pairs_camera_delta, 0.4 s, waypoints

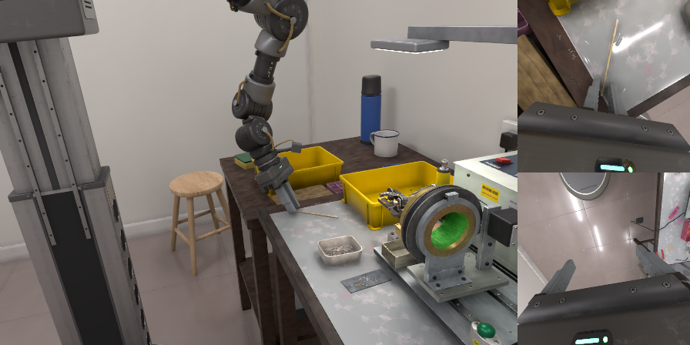R -291 -168 286, 9 92 37, 97 -16 18, 110. L 88 87 1012, 48 87 12, -45 36 -81, 16. Camera 478, -9 -93 -37

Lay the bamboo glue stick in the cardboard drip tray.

R: position x=+1 y=-1 z=+0 | L: position x=+0 y=+3 z=+2 rotation rx=+0.2 ry=-0.1 rz=+0.2 grip=-16
